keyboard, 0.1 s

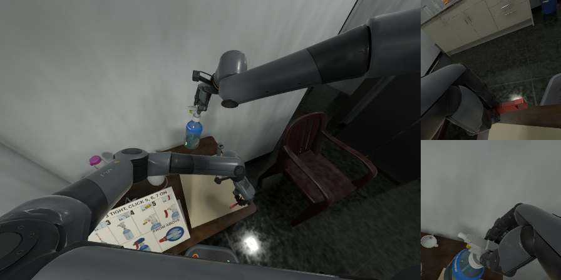R -45 332 459, -34 94 -10, -22 3 98, 12, tips 17 32 124, 25 60 125, 6 61 124, -13 54 121. L 138 674 216, -9 99 -10, -77 0 64, 0, tips 16 -36 123, 24 -53 125, 6 -52 124, -14 -42 57. Base. Head 6 49. Camera 804, 0 75 66, 100 0 0

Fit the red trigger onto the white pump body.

R> d15 f3 s12 k1 q3 j1 x12 thumb 0 3 -2 index 0 -2 -1 middle 0 -2 -1 L> a6 r22 s6 k1 q3 j1
